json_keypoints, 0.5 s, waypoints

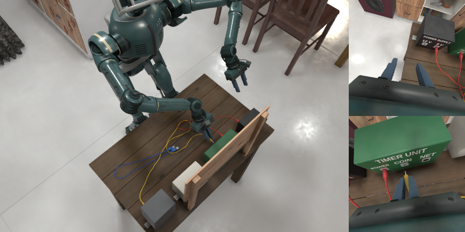R 615 -62 852, 59 0 -81, 0 -100 0, 10. L 546 243 923, 60 0 -80, 0 -100 0, 50. Base. Camera 984 -654 2246, -36 34 -87, 69 73 0
{"right": {"points": [543.8, -62.3, 948.7, 614.7, -47.6, 851.8, 614.7, -77.4, 851.9]}, "left": {"points": [474.8, 242.2, 1019.4, 546.2, 207.5, 922.9, 546.2, 277.8, 923.1]}, "base": [0.0, 0.0, 0.000]}

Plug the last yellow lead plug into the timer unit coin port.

{"right": {"points": [548.0, -62.8, 948.0, 619.0, -53.1, 851.2, 618.9, -73.1, 851.2]}, "left": {"points": [474.7, 242.3, 1019.3, 546.2, 207.6, 922.8, 546.1, 277.9, 923.0]}}
